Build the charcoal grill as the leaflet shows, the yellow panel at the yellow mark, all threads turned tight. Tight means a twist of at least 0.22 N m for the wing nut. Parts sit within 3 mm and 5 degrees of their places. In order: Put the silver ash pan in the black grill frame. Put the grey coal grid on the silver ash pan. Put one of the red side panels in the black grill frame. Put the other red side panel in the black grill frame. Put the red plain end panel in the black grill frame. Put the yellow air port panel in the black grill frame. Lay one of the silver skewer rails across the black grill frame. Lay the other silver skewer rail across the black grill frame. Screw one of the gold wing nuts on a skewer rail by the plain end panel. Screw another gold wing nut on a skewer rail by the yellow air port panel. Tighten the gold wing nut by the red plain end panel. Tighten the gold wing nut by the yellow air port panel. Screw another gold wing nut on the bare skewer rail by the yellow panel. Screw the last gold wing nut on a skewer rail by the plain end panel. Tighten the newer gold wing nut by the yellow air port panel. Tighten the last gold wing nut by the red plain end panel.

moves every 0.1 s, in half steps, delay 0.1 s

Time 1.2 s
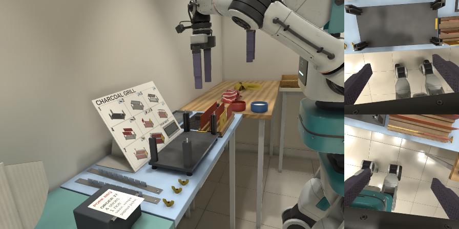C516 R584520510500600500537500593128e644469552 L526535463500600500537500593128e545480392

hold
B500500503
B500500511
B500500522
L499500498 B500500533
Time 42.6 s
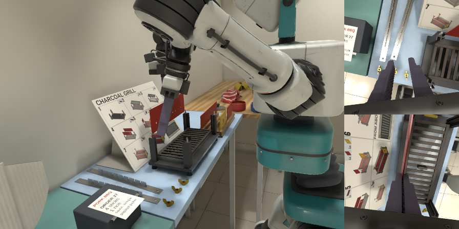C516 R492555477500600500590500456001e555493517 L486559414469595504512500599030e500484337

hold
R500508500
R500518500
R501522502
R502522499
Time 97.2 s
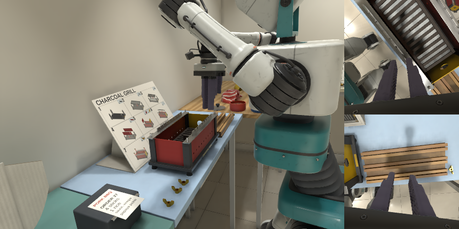C516 R551560537495600504564500577030e628502547 L530560472494599491445504584019e505475411

R497500499
hold
hold
L489500476500506500495
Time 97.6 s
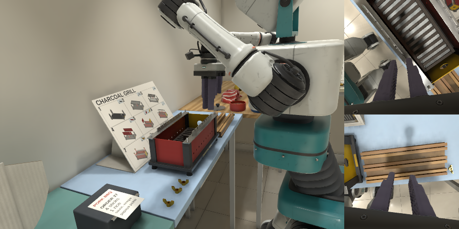C516 R551560537495600504564500577030e628502547 L530560471494599491445504583019e505475410

L474500450502514499500
L463500431504520498500
L457500419501524497500
L455500413501524497500e459506404
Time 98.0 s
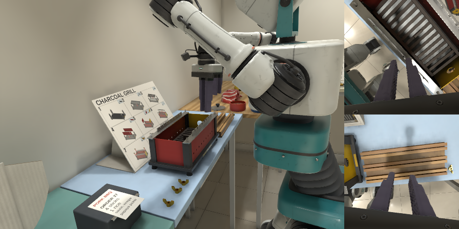C516 R551560537495600504564500577030e628502547 L525560462494600494453502588014e499474400

L454500411501524497500e465510397
L454500411499524498500e468518396
L455500413499526498500e475528395
L455500415499526498500e481534394
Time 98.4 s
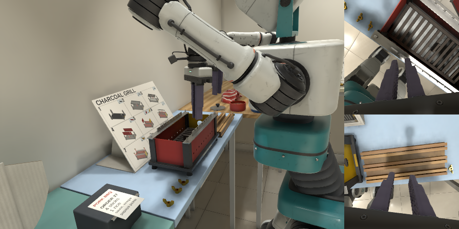C516 R551560537495600504564500577030e628502547 L515560442495600497471502596014e491477377

L457500419499526498500e486540396
L461506428501528497500e492544409
L467516436500530496500e497546419
L470538441498530496500
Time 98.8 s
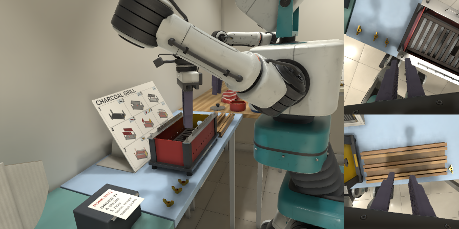C516 R551560537495600504564500577030e628502547 L506561425496600499492500600014e488486353

L472562445499526498500
L480580463499522498500
L491586482499520498500
L497572495499516498500
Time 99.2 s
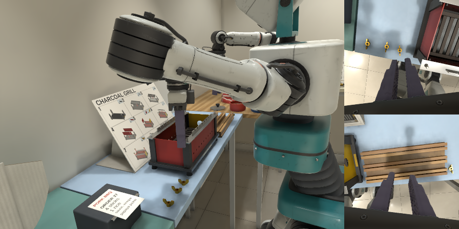C516 R551560537495600504564500577030e628502547 L500574413499600500512500599014e487499340

L500552500500512500500
L500528500500508500500
L500508500500502500500
hold
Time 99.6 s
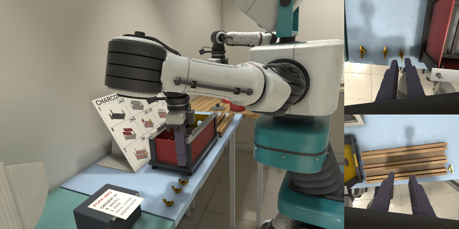C516 R551560537495600504564500577030e628502547 L500586413500600500522500597014e485505341

L500498500
hold
hold
L500524500e497502508
L500550500e492512511
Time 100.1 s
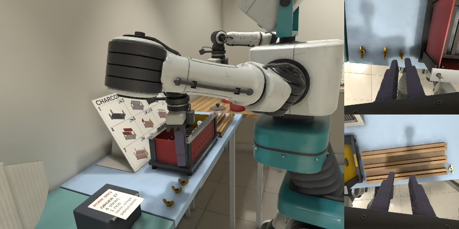C516 R551560537495600504564500577030e628502547 L500586413500600500522500598014e485505340

L499558498500502500500e490518511
L499554498e491518509
L500544500
L500534500
